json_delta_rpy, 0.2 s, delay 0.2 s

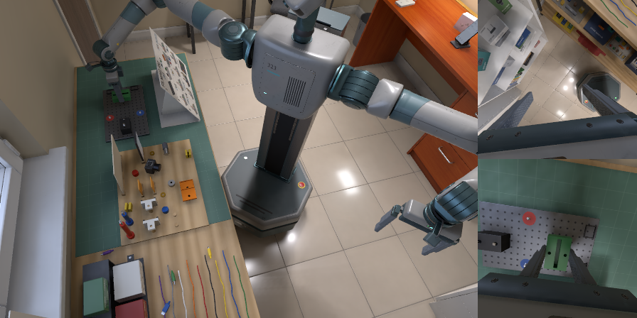R 250 -765 827, 0 0 -100, -71 -70 0, 56. L 433 531 1089, 0 0 -100, 0 -100 0, 128. Base. Camera 930 214 1928, -49 -23 -84, -48 87 5

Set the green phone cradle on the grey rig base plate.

{"right": {"position": {"x": -0.3, "y": -0.3, "z": -0.5}, "grip": 0.35}}
